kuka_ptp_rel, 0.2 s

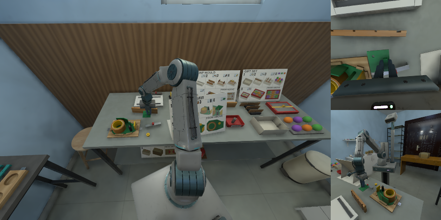R joints 26 43 34 100 -32 47 -134, 588 -17 87, 1 0 -100, -39 -92 0, 12. Torso joints 519. Base. Head -25 46. Camera -3 116 732, 63 -29 -72, -42 -91 0

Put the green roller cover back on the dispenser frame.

PTP_REL {A1 -2.75, A2 -2.85, A3 1.26, A4 1.89, A5 1.34, A6 0.87, A7 3.51}
GRIP(0.0)
